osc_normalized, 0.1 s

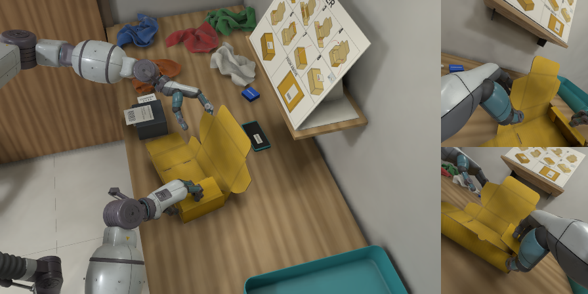R 624 19 82, 35 17 -92, 88 29 39, 59, tips 21 19 153, 30 100 155, 6 97 155. L 729 294 130, 5 -84 -54, -100 -2 -6, 57, tips 22 -19 153, 30 -97 154, 6 -96 154. Base. Camera 549 -699 1239, 16 61 -78, 96 -26 0

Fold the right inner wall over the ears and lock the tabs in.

[0.000, 0.000, 0.000, 0.000, 0.000, 0.000, 0.05, 0.000, 0.000, 0.000, 0.000, 0.000, 0.000, 0.000, 0.000, 0.000, -0.057, -0.013, 0.014, 0.003, -0.011, 0.018, 0.05, 0.000, 0.000, 0.000, -0.007, 0.005, 0.000, 0.000, 0.000, 0.000, 0.000, 0.000, 0.000]
